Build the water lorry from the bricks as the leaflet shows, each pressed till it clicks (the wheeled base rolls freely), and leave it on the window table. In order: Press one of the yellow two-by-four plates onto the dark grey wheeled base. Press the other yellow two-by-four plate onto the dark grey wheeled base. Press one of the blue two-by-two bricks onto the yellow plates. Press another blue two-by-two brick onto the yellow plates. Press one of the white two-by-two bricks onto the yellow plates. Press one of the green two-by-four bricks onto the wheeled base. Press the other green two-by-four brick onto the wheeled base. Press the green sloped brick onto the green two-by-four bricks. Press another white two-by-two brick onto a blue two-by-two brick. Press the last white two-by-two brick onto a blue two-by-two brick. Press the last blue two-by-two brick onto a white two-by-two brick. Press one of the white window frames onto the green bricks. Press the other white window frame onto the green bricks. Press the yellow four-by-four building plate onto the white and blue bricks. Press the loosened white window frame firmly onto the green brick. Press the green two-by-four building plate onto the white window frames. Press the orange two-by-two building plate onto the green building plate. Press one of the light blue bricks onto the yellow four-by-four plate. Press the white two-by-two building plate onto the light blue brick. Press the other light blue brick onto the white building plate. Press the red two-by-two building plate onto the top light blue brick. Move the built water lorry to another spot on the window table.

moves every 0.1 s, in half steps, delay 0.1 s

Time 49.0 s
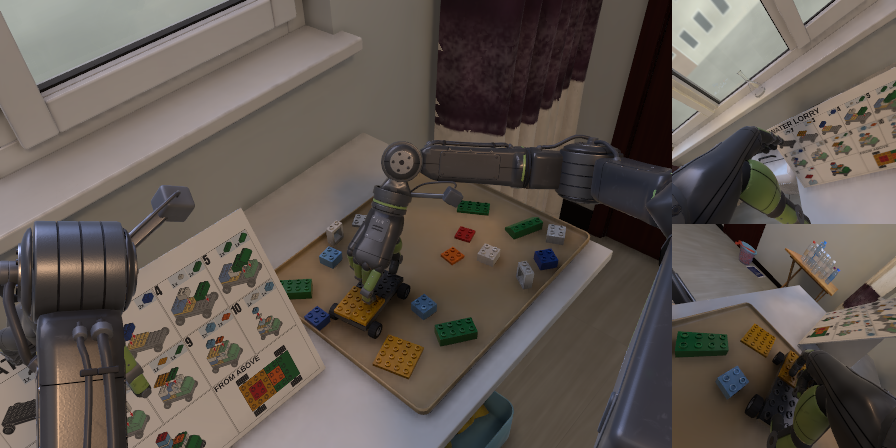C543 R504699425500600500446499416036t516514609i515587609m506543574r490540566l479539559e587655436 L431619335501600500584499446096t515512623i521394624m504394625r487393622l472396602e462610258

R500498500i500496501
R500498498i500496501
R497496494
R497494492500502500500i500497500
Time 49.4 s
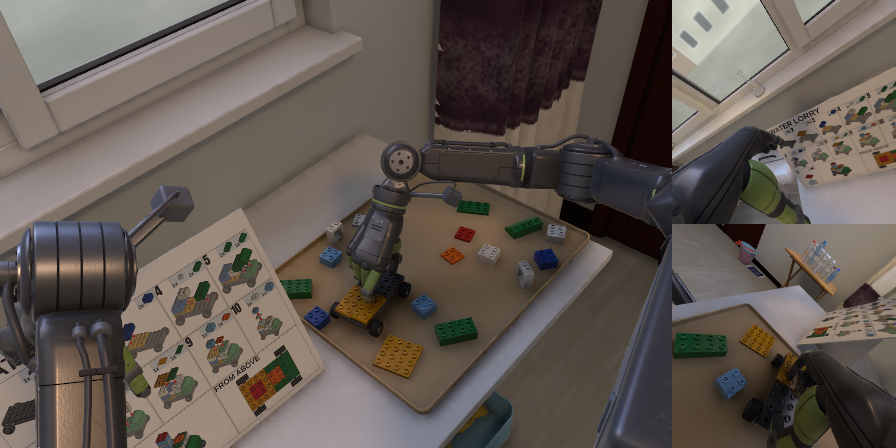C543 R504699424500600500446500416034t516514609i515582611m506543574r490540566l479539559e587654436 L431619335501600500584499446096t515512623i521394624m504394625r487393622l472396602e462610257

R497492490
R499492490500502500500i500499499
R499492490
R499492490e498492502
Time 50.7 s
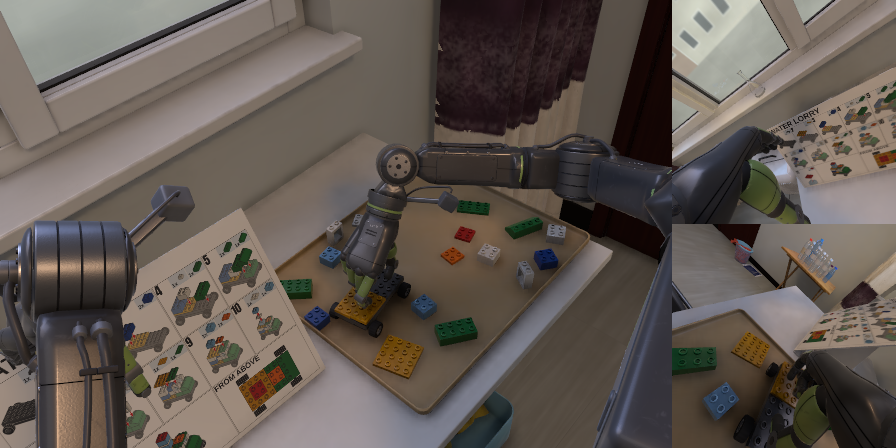C543 R501697419500600500444500417033t515514609i515580610m506543574r490540566l479539559e585654436 L431619335501600500584499446096t515512623i521394624m504394625r487393622l472396602e462610257

R483510474
R493514489
R502512496
R504510500i500503502
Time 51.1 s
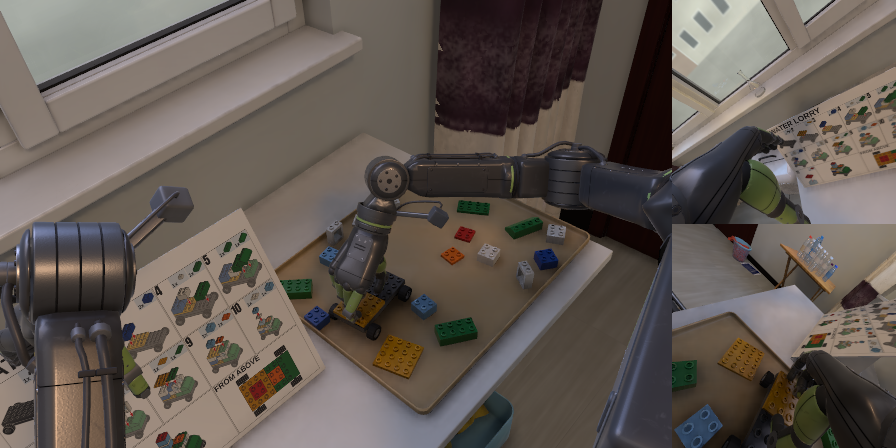C543 R496698413500600500443500418032t515514609i516578609m506543574r490540566l479539559e582656434 L431619334501600500584500446096t515512623i521394624m504394625r487393622l472396602e462610257

hold
Ri499503502
Ri499504502
hold
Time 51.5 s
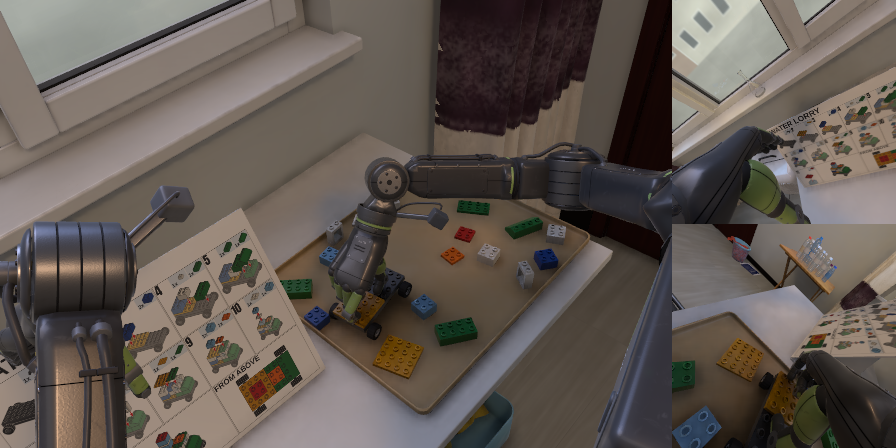C543 R496698413499600500443500418032t515514609i516578609m506543574r490540566l479539559e582656434 L431619335501600500584499446096t515512623i521394624m504394625r487393622l472396602e462610257

Ri499504503
hold
R504510502
R504516502
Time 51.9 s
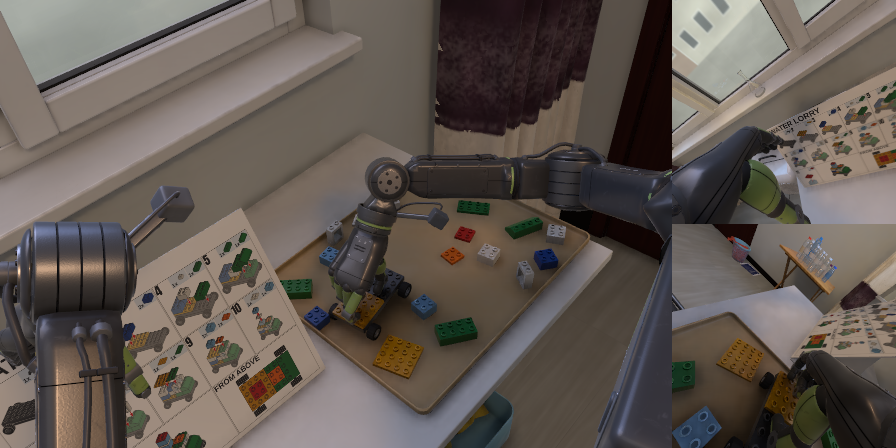C543 R496698413499600500443499418032t515514609i515579609m506543574r490540566l479539559e582656434 L431619335501600500584499446096t515512623i521394624m504394625r487393622l472396602e462610257

R504520502
R504524502i499504503
R504526502t499499500i499505503
R506526501
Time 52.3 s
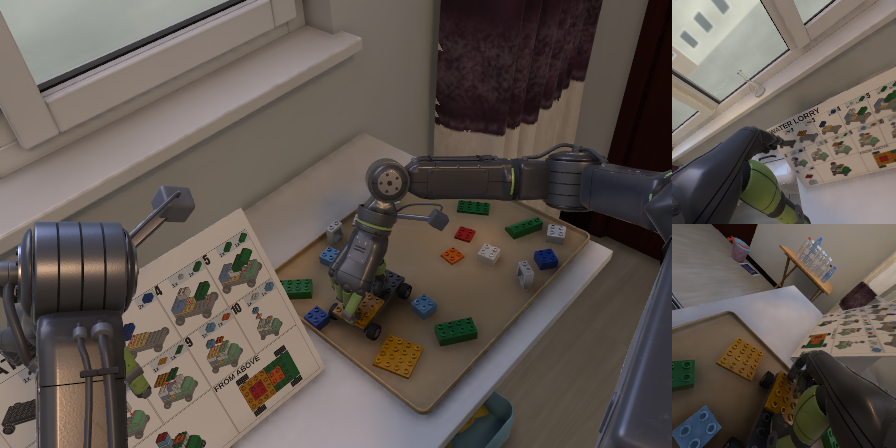C543 R496699413498600500443499418032t516514609i516578609m506543574r490540566l479539559e582656434 L431618334501600500584500446096t515512623i521394624m504394625r487393622l472396602e462610257

R506522501
R506510501502500496500i499507505
R506500501
R506496501i498507504
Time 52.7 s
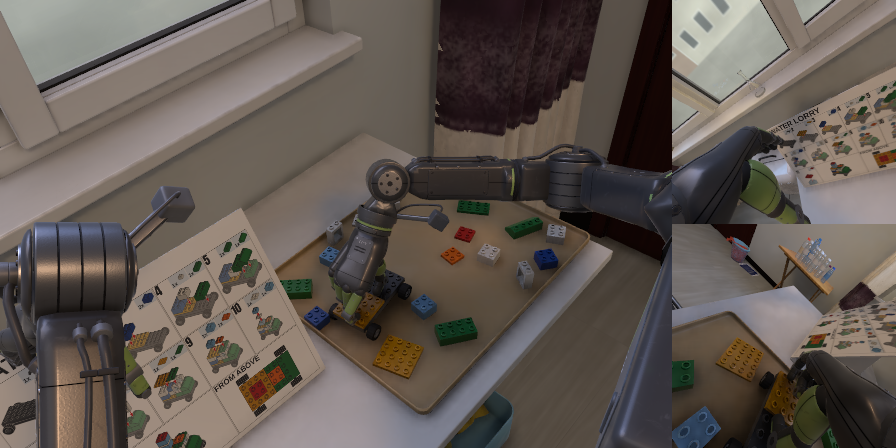C543 R496699413498600499443498418032t515514609i516579609m506543574r490540566l479539559e582656434 L431619335501600500584500446096t515512623i521394624m504394625r487393622l472396602e462610257

R504494502
R504490500t500499500
R504488500t501500500i500501500
Ri500499499
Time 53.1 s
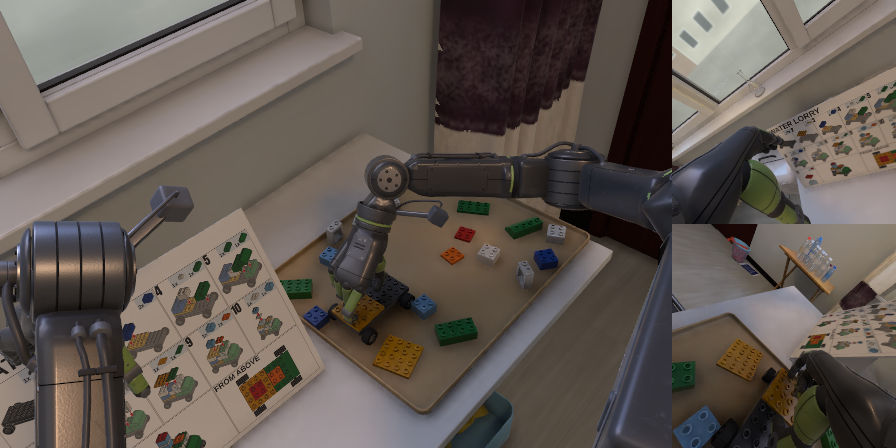C543 R496697413500600500443500418036t515513609i514585613m506543574r490540566l479539559e582655434 L431619335501600500584499446096t515512623i521394624m504394625r487393622l472396602e462610257

Ri501496498
Ri501495498
Ri501496498
R502496500500502500500
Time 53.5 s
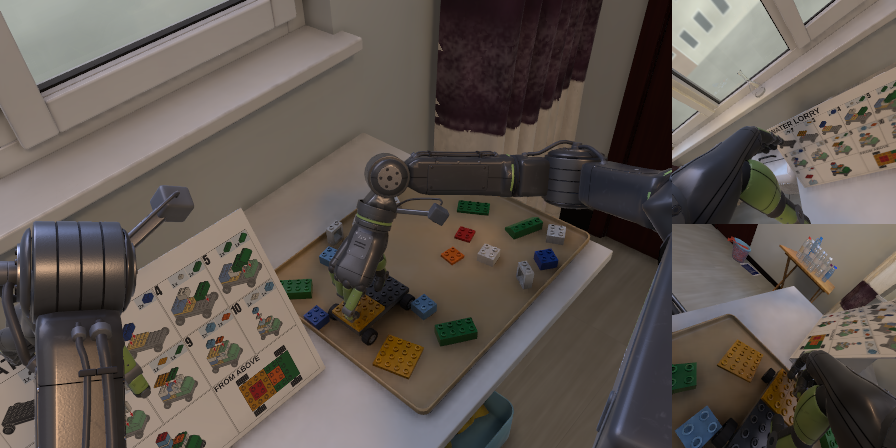C543 R497696413500600500443500418034t516513609i515582611m506543574r490540566l479539559e582655434 L431619335501600500584499446096t515512623i521394624m504394625r487393622l472396602e462610257

R500492498500512500500
R498490498500524500500
R498494500500536500500
R498496500500548500500
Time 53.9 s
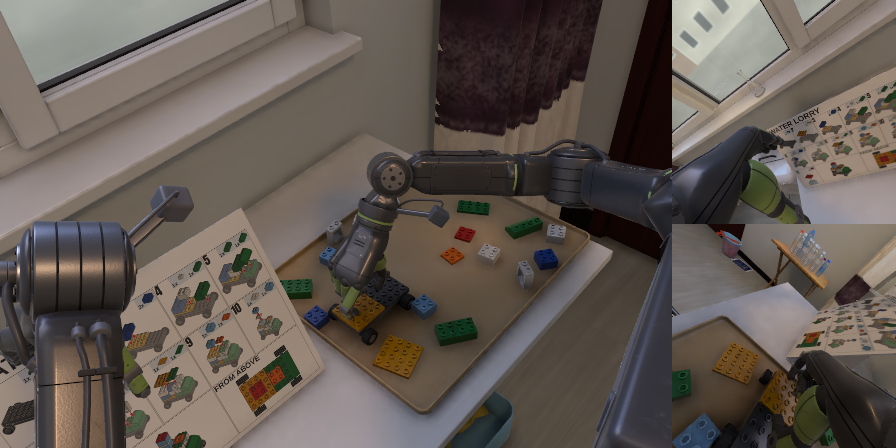C543 R496695413500600500436500423033t516513609i515580610m506543574r490540566l479539559e583655435 L431619335501600500584499446096t515512623i521394624m504394625r487393622l472396602e462610257

R498496498500556500500
R498498498502560500500
R498498498500562500500
R498500498500562500500
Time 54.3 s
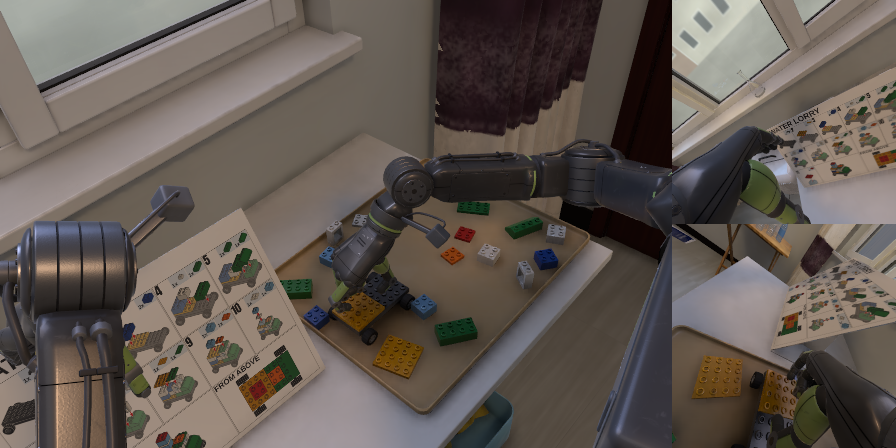C543 R495695413500600500411501455033t516513609i515580610m506543574r490540566l479539559e589656435 L431619335501600500584499446096t515512623i521394624m504394625r487393622l472396602e462610257

R498498498500562500500
R498498498500562500500
R498498498500564500500
R496498498502564500500
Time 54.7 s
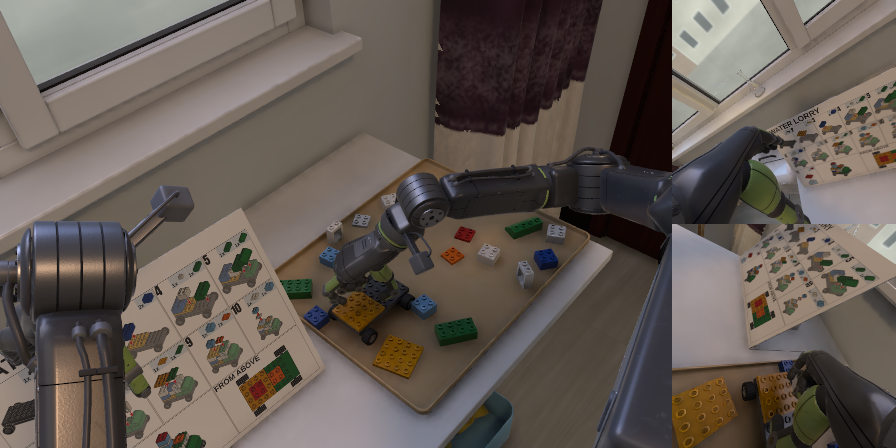C543 R495695413500600500400500501033t516513609i515580610m506543574r490540566l479539559e591659433 L431619335501600500584499446096t515512623i521394624m504394625r487393622l472396602e462610257

R496498498502562500500
R498500498500560500500
R498500500500556500500
R498500500502550500500
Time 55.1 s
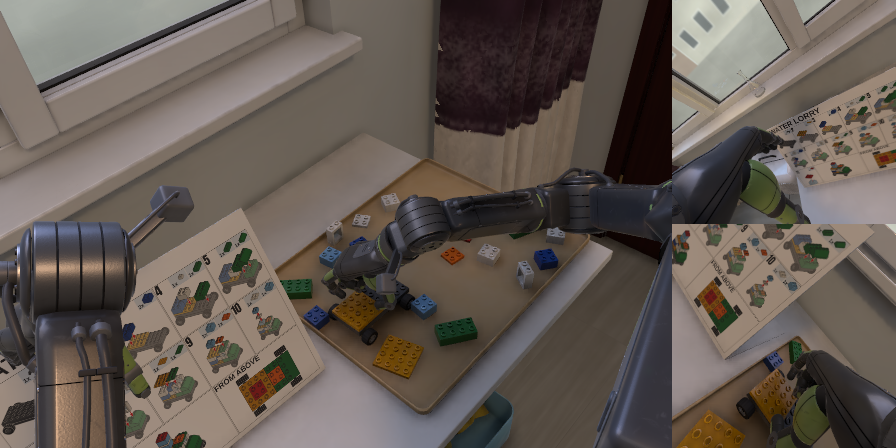C543 R494695413500600500412500547033t516513609i515580610m506543574r490540566l479539559e585665428 L431619335501600500584499446096t515512623i521394624m504394625r487393622l472396602e462610257

R498502498502538500500
R498502498500524500500
R500502500500512500500
R502500500
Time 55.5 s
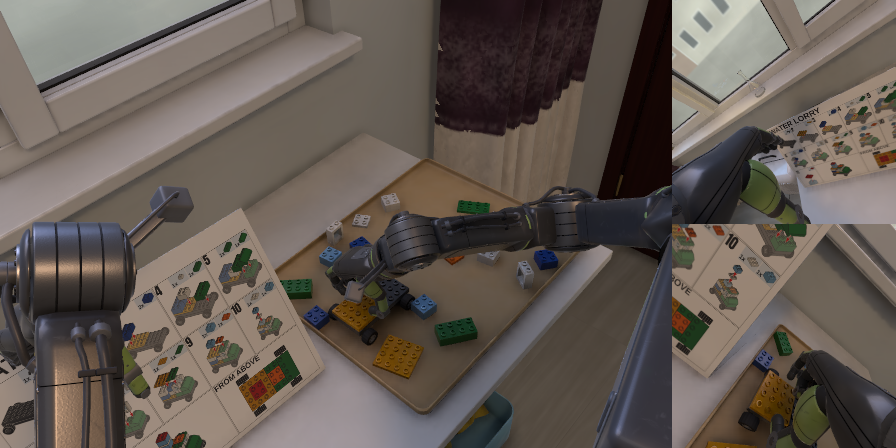C543 R493696413500600500429500571033t516513609i515580610m506543574r490540566l479539559e579669423 L431619335501600500584499446096t515512623i521394624m504394625r487393622l472396602e462610257

hold
R502498500500500500500
R502500500e498494504
R502506500
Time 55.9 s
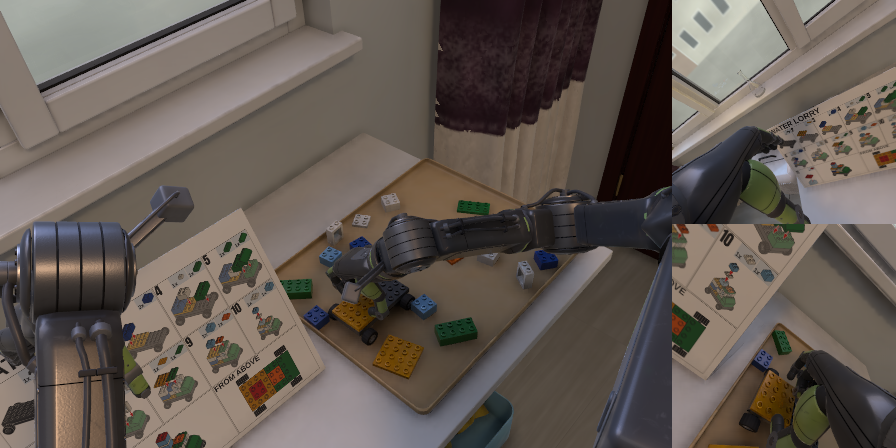C543 R493696413500600500430500572033t516513609i515580610m506543574r490540566l479539559e579669423 L431619335501600500584499446096t515512623i521394624m504394625r487393622l472396602e462610257

R502512500
R500516498
R500514498
hold
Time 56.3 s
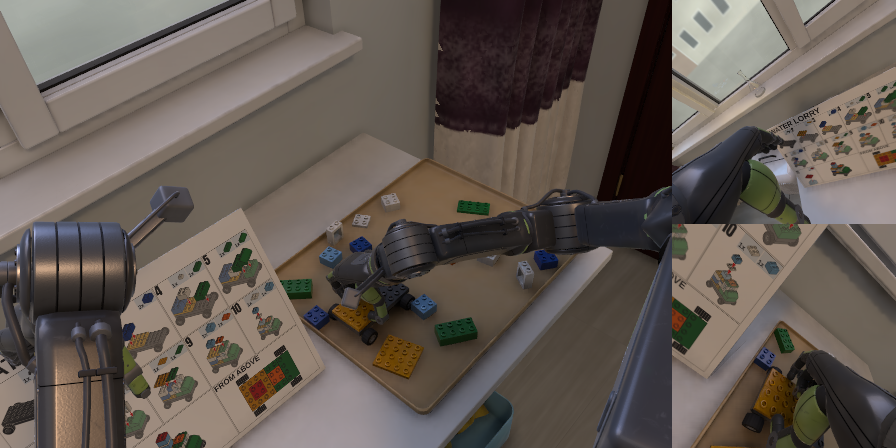C543 R492699412500600500430500572033t515513609i515580610m506543574r490540566l479539559e579669423 L431619335501600500584499446096t515512623i521394624m504394625r487393622l472396602e462610257

Rt500500501
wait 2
Rt502505498i501495497
hold
Rt501505498
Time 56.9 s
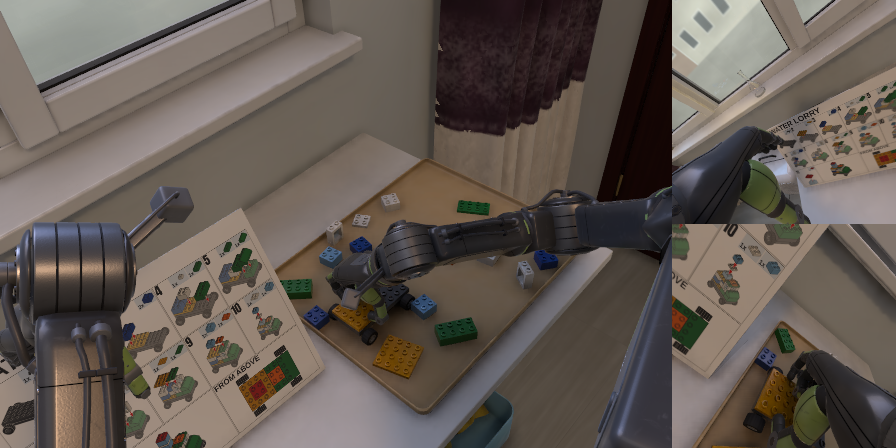C543 R492699412500600500430500572032t515515608i516579609m506543574r490540566l479539559e579670423 L431619334501600500584499446096t515512623i521394624m504394625r487393622l472396602e462610257

Rt500501500i500499500
Rt500504500i501495499m500500498r500500498l500500498
Rt500509499i501490498m500500497r500500497l501500497
Rt500511498i502488497m500500497
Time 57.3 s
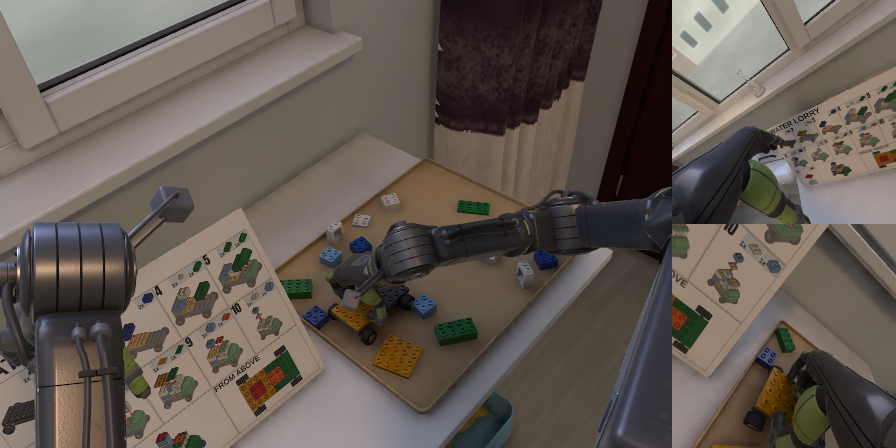C543 R492699412500600500430500572030t516516607i516578608m506543573r490540565l478539559e579670423 L431619335501600500584499446096t515512623i521394624m504394625r487393622l472396602e462610257

Rm500500497r500500497l501501497
Rm500500497r500500497
Rm500500497l500500498
Rm500500497r500500497l500500498
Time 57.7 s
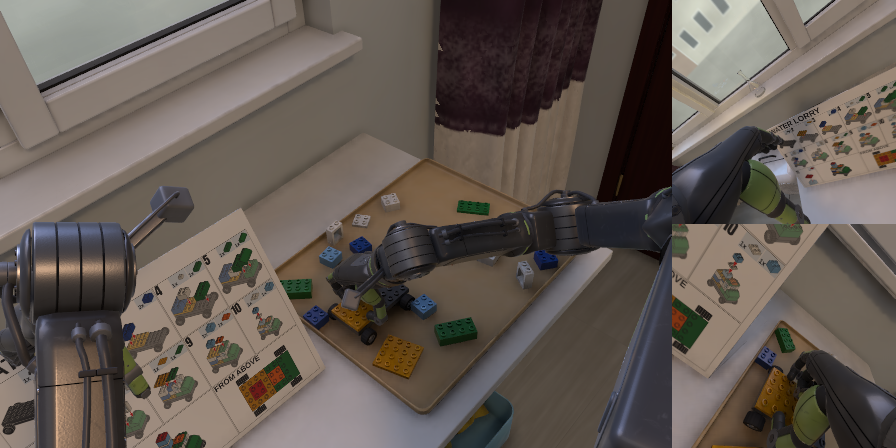C543 R492699412500600500430500572030t516516607i516578608m506543569r490540561l479540555e579670423 L431619335501600500584499446096t515512623i521394624m504394625r487393622l472396602e462610257

Rm500500497l500500498
Rm500500497r500501497l500501498
Rm500500497l500501498
Rr500501498
Rm500501498r499501498l500501499
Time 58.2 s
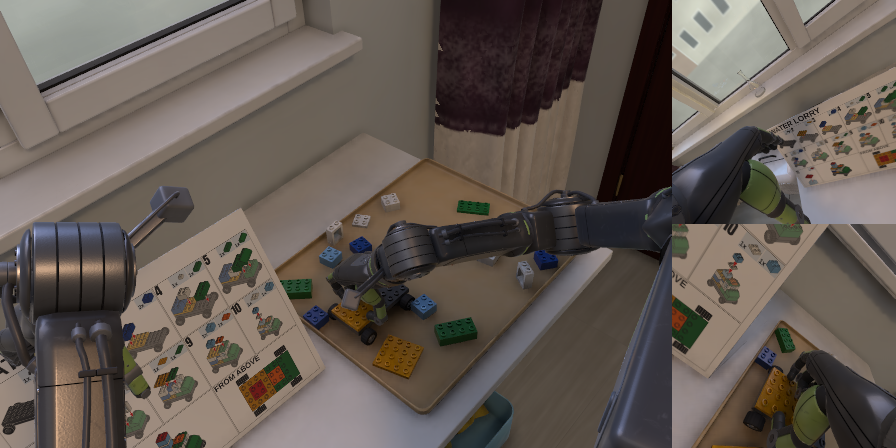C543 R492699412500600500430500572030t516516607i516578608m506544565r490541558l479541552e579670423 L431619335501600500584499446096t515512623i521394624m504394625r487393622l472396602e462610257

Rl500501499
Rm500501499r499501499
Rm500501499r500502499
hold
hold
hold
Rt499511498
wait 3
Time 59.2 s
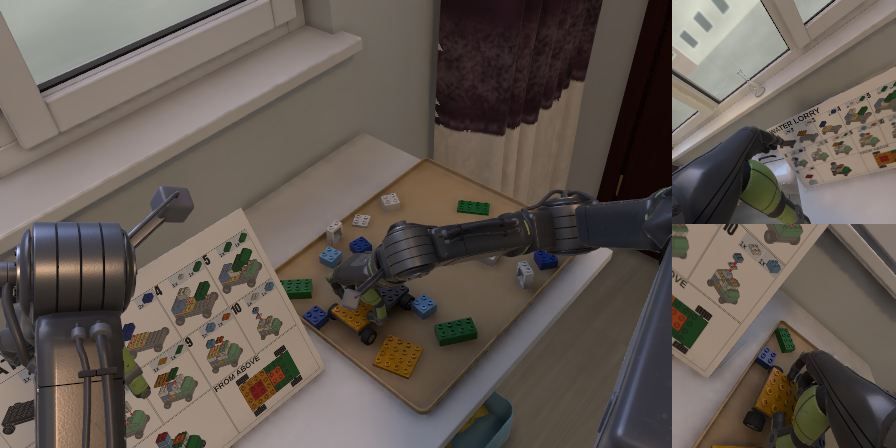C543 R492699412500600500430500572031t516516607i516578608m506545563r490543556l478542551e579670423 L431619335501600500584499446096t515512623i521394624m504394625r487393622l472396602e462610257

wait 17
Ri502488496
hold
hold
hold
hold
hold
hold
hold
hold
R502504500t499511498
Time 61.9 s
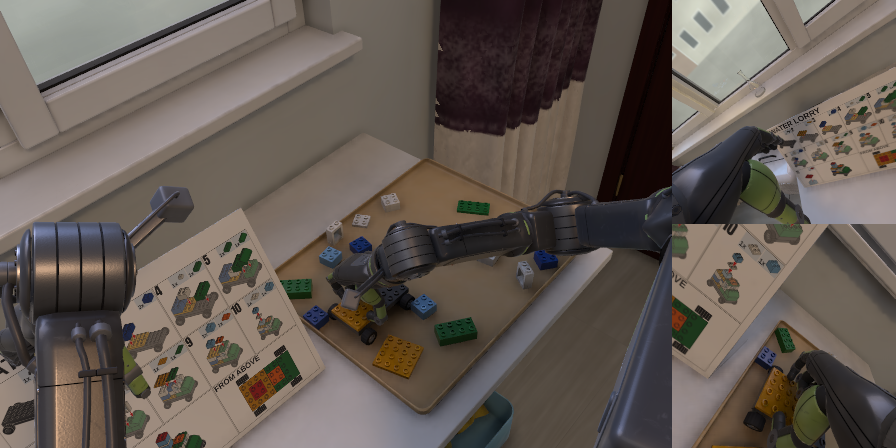C543 R492699412500600500431500572031t516516607i516578608m506545563r490543556l478542551e579670423 L431619335501600500584499446096t515512623i521394624m504394625r487393622l472396602e462610257

R502512500
R502520500
R502532500
R502538500t501512498i502488497
R502538500502498500500
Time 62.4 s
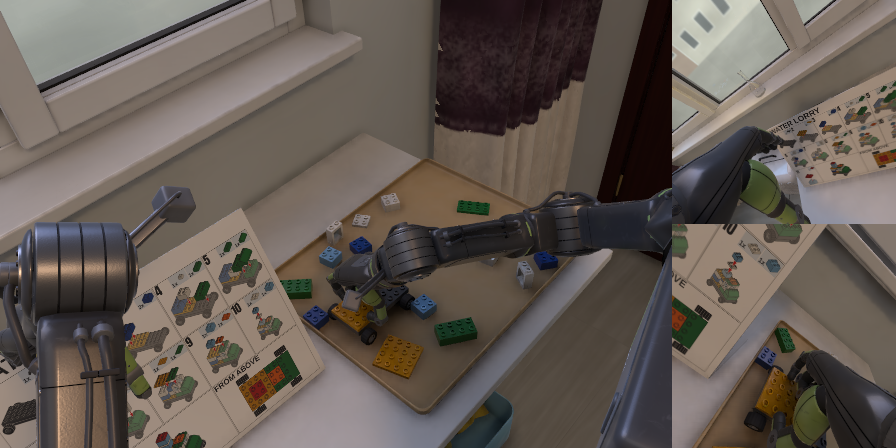C543 R492700412499600500431499572031t516516607i516578608m506545563r490543556l478542551e579670422 L431618334501600501584500446096t515512623i521394624m504394625r487393622l472396602e462610257

R502538502
R502538502497498494500
R500532502495498492500t501511499
R500516502
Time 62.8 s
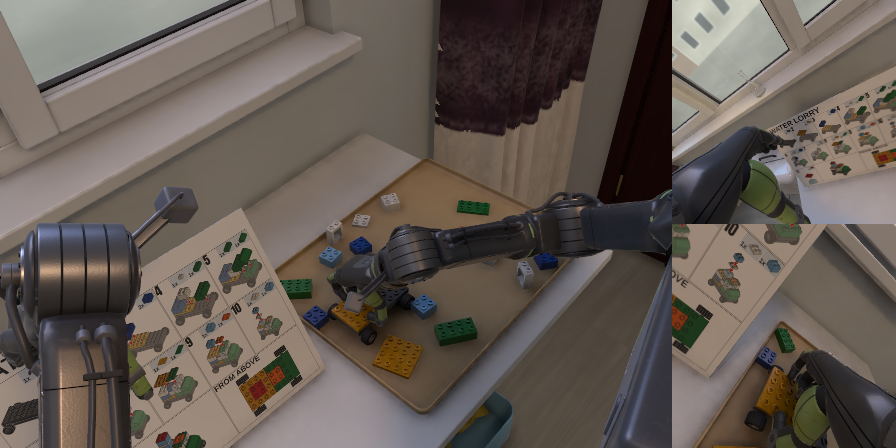C543 R493700412498600500430499572031t516517607i516579607m506545563r490543556l478542551e580670422 L432618334501600501584500446096t515512623i521394624m504394625r487393622l472396602e462610257

R502502502500500498500
R502502500502500500500
R502502500
hold
